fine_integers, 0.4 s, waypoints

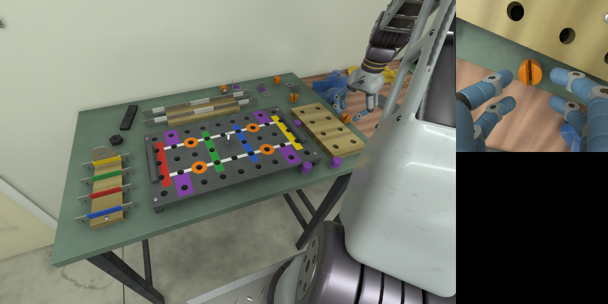R 718 -428 20, 0 -1 -100, 91 40 0, 41, tips 18 -28 147, 18 28 147, -18 28 147, -18 -28 147. Camera 300 163 461, 64 -23 -73, -34 -94 0
71798,-42758,2014,17120,26278,-42,4078,1842,-2847,14679,1842,2830,14684,-1842,2830,14684,-1842,-2827,14685

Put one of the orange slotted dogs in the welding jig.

71811,-42761,868,17114,26270,-44,3762,1842,-2597,14679,1842,2581,14684,-1842,2581,14684,-1842,-2578,14685
